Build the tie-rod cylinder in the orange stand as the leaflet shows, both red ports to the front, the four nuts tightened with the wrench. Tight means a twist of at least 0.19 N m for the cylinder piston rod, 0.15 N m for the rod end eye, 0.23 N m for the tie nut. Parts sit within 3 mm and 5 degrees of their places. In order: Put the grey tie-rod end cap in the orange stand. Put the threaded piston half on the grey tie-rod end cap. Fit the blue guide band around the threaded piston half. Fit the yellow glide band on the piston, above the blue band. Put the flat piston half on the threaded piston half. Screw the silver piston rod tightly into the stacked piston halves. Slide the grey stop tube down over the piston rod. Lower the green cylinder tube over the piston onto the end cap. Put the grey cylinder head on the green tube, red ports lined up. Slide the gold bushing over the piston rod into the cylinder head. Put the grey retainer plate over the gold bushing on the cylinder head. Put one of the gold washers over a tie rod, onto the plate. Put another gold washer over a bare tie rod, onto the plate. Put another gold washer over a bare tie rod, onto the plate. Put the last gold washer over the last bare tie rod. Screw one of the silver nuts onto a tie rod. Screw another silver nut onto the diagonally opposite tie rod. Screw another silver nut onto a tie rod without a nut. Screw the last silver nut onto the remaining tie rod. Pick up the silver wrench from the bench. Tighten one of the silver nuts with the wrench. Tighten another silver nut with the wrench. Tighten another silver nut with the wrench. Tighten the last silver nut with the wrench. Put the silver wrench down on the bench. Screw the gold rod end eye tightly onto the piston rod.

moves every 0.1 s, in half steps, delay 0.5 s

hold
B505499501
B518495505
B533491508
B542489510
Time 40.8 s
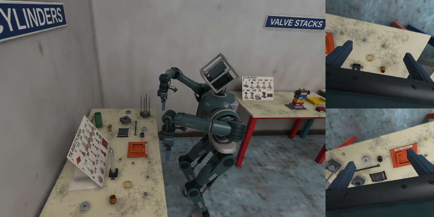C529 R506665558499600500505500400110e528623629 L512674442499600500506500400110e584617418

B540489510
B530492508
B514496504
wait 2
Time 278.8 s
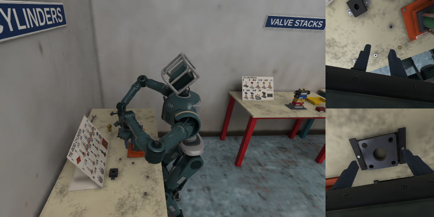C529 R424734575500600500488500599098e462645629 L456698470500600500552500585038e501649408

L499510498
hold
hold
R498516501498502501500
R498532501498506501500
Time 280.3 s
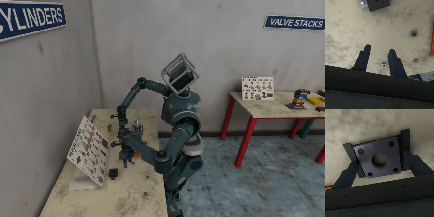C529 R423741575500600500491500600098e461649628 L455719459500600500540500592038e506655405

R500500500500500500491
R500500500500500500491
hold
hold
hold
hold
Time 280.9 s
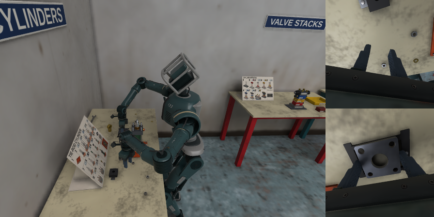C529 R423741575500600500491500600080e461649628 L455719459500600500540500592038e506655405

R500474500
R501446497
R503420492
R511404485
R516398476e512448504
R520402470e510450498
R524406464500498500500e508454492
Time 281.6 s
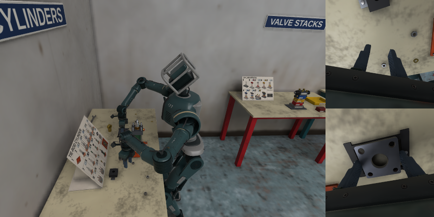C529 R423737575500600500491500600080e462646629 L455719459500600500540500592038e506655405

R529410460e506456489
R533412454e504456483
R534416451e501458478
R536418450e502458473
R538420447500498500500e502458469
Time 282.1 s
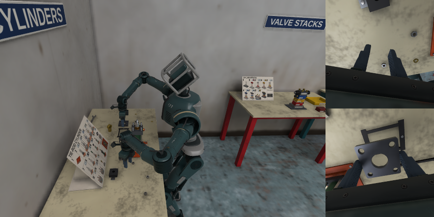C529 R428712569500600500491500600080e465633630 L455719459500600500540500592038e506655405

R541424444e502458462 L500500500
R544430438e500458459
R546436435e499460451
R549444430e499460446
R553456426500498500500e499464440
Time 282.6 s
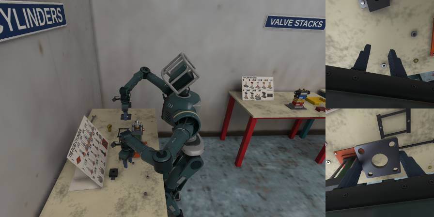C529 R437689556499600500490500599080e466621624 L455719459500600500540500592038e506655405

R555468425e499468435
R551484431e500478437
R544500440e498486444
R528520462e493498464
R511530485e491506484
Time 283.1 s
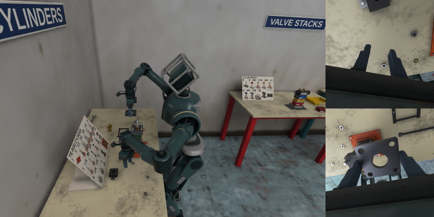C529 R449673541499600500489500599080e466612614 L455719459500600500540500592038e506655405

R502524499e494508496
Re498504501
hold
hold
R497512499
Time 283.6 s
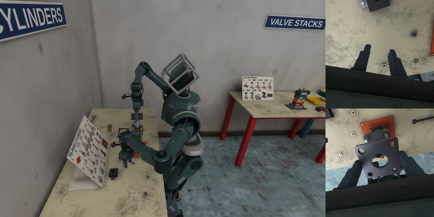C529 R462672523499600500488500599080e465608598 L455719459500600500540500592038e506655405

R497530499
R498542501
R500544500
R500528500
hold
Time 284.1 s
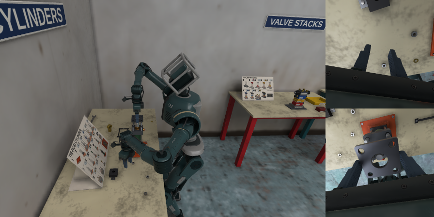C529 R462675523499600500488500599080e464609598 L455719459500600500540500592038e506655405

hold
hold
R500500500
R502506499
R502510499
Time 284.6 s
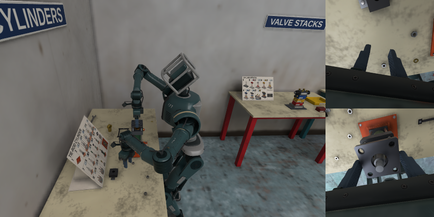C529 R461684523499600500488500599080e462612597 L455719459500600500540500592038e506655405

R500510500
R500512500
R500514500
R500516500
R500516500
R501520502
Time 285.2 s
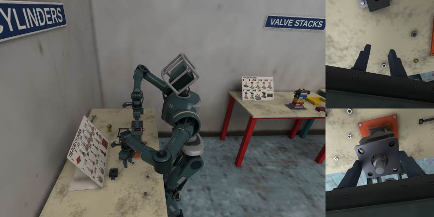C529 R461686523499600500488500599080e462613596 L455719459500600500540500592038e506655405

R501522502
R500514500
hold
R501500502500500500500
hold
